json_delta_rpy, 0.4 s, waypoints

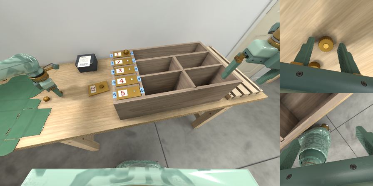R 427 -373 238, 0 1 -100, -21 -98 -1, 110. L 524 492 14, 0 0 -100, -67 -74 0, 46. Base. Head 0 54. Camera 171 0 500, 58 0 -81, 0 -100 0

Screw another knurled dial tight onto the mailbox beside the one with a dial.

{"right": {"position": {"x": 0.5, "y": -0.3, "z": 0.4}}, "left": {"position": {"x": 0.0, "y": -0.3, "z": -2.9}, "rotation": {"roll": -0.1, "pitch": 0.0, "yaw": 0.1}}, "base": {"forward": -0.1, "left": -0.3, "turn_left": 0.0}, "head": {"pan": -0.5, "tilt": 0.0}}
